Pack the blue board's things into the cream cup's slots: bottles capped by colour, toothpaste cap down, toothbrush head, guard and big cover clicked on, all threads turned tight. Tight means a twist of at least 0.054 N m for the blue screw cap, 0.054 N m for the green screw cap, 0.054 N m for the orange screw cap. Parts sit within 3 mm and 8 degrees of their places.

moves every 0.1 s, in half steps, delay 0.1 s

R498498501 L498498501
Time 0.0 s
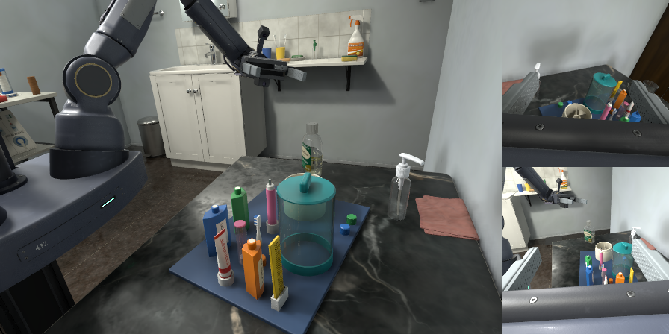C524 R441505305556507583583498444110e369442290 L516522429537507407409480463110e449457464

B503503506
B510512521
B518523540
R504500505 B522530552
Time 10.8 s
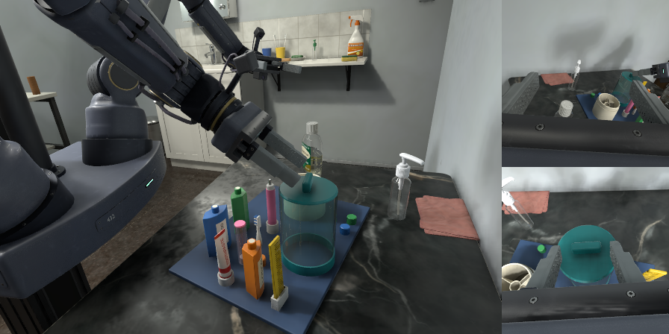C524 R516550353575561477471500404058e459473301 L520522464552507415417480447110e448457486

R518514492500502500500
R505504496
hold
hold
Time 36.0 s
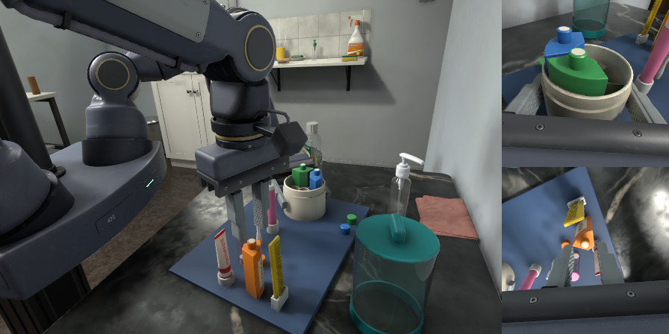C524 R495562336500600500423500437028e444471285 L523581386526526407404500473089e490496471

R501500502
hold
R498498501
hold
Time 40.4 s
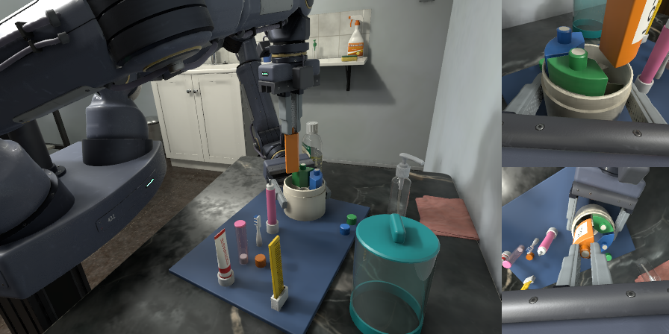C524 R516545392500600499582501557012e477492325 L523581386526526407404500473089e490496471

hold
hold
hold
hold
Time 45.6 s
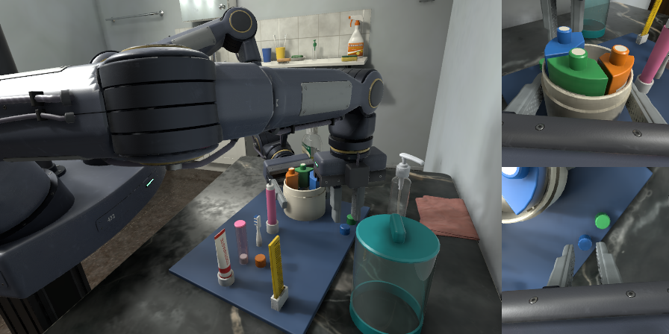C524 R538582368501600499600499508026e479513317 L523581386526526407404500473089e490496471

R497530499
R499530498
R499518498
hold
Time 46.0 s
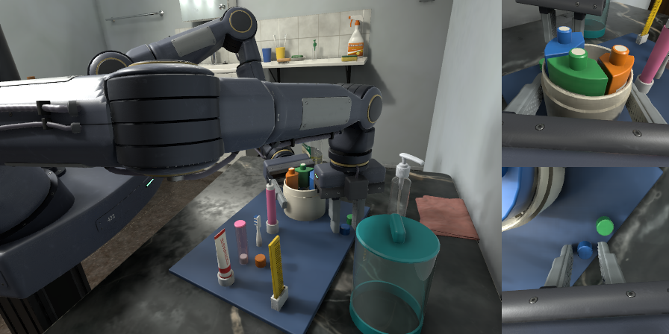C524 R538588368500600499600500508030e480516317 L523581386526526407404500473089e490496471

hold
hold
hold
hold
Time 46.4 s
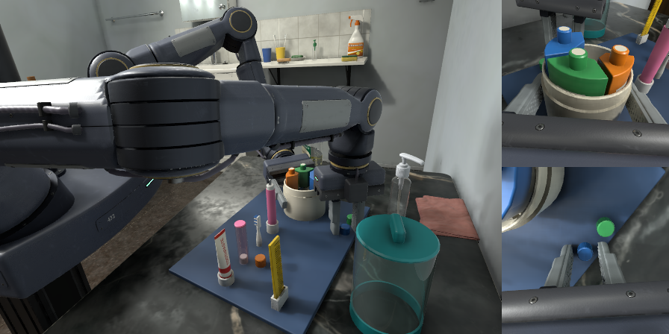C524 R538588368500600500600500508030e480516317 L523581386526526407404500473089e490496471

R498498501500500500479
hold
hold
hold
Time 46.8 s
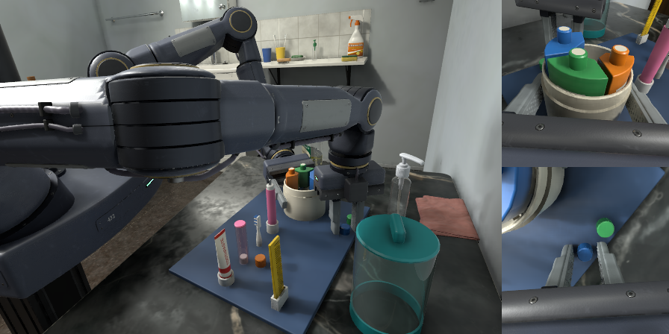C524 R538588368500600499600500508020e480516317 L523581386526526407404500473089e490496471

hold
hold
R497478499500498500500
R497442499
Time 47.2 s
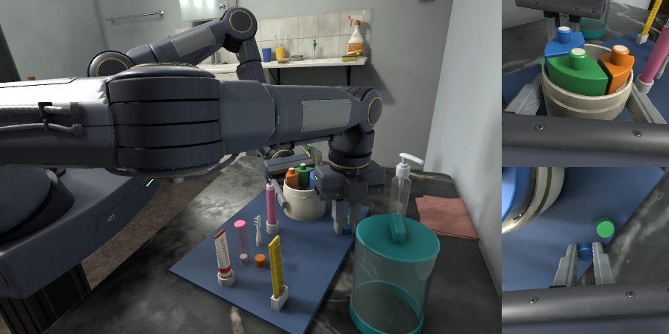C524 R538588368500600499600500508017e480516317 L523581386526526407404500473089e490496471

R493416509500480500500
R487412525500446500500
R481422541500418500500
R479432546500404500500
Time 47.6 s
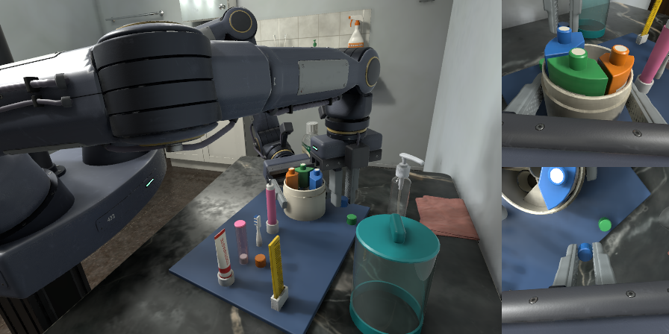C524 R536572372500600500594500534017e479509317 L523581386526526407404500473089e490496471

R477438547500402500500e501482523
R475440548500400500500
R475440548500398500500
R477442547500398500500
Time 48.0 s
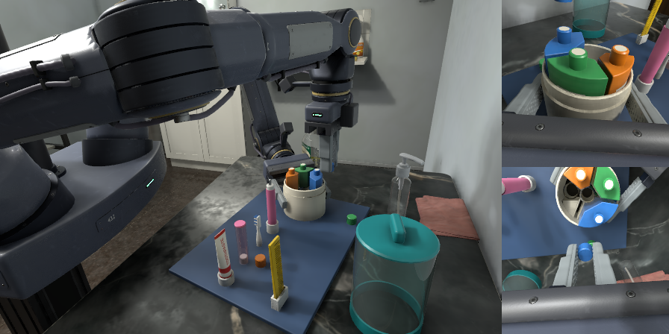C524 R532559382501600500549500587017e479503322 L523581386526526407404500473089e490496471

R480470539500416500500
R487518525500446500500
R492540512500472500500
R497528503
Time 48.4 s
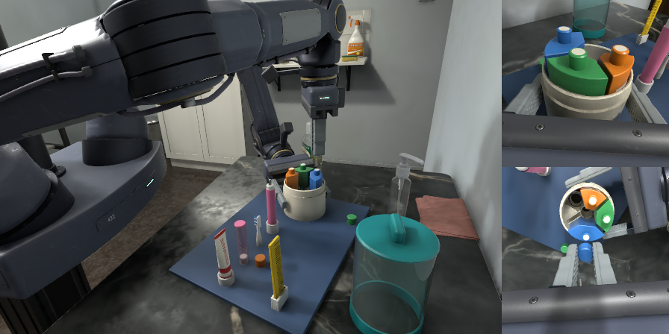C524 R528557389500600500499500600017e480501327 L523581386526526407404500473089e490496471

R497506499500498500500
hold
hold
R499506498
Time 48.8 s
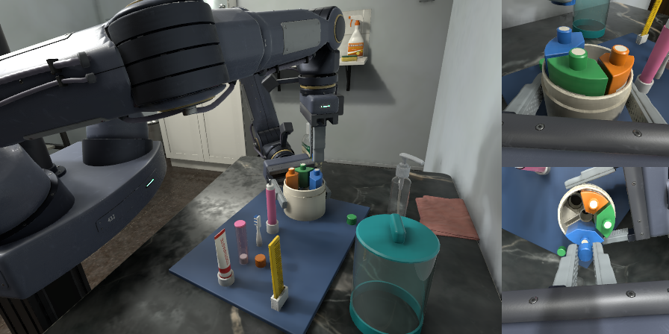C524 R528559389500600500497500600017e480503327 L523581386526526407404500473089e490496471

R498516496
R497524497
R497524499
R497522499
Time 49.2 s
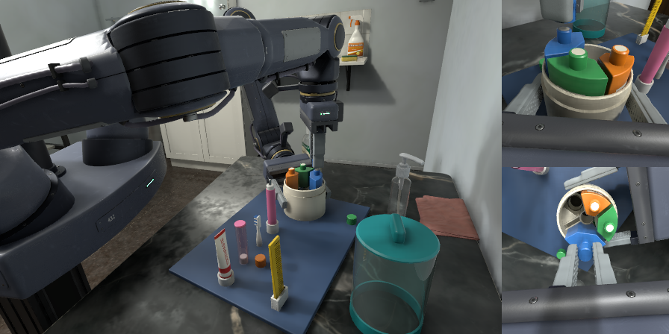C524 R528563389500600500497500600017e480504327 L523581386526526407404500473089e490496471

R499518498
R499510498
hold
hold
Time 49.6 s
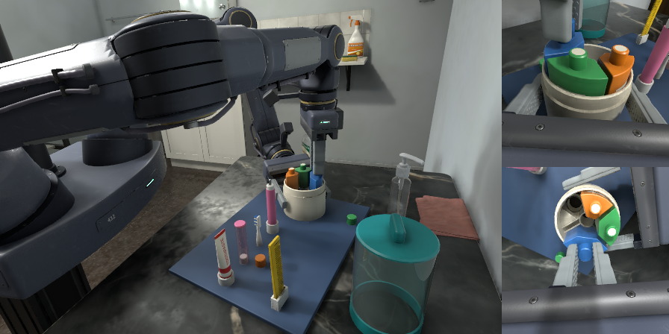C524 R528566389500600500497500600017e481506327 L523581386526526407404500473089e490496471

R497502499500546500500
R497502499501594502500e501504502
R497502499501618502500
R497502499500622500500
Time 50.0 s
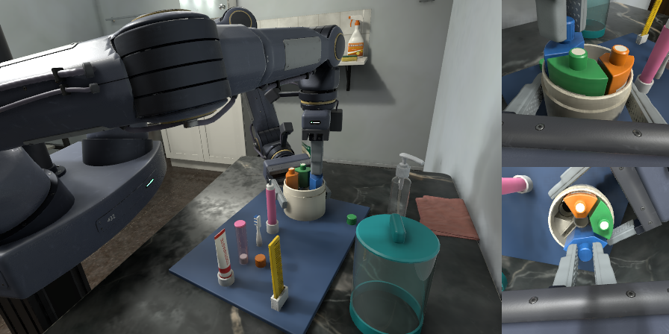C524 R528566389500600500538500593017e481506327 L523581386526526407404500473089e490496471

R497502497500620500500
R497502497500622500500
R497502497500622500500
R497502497500620500500e501498502
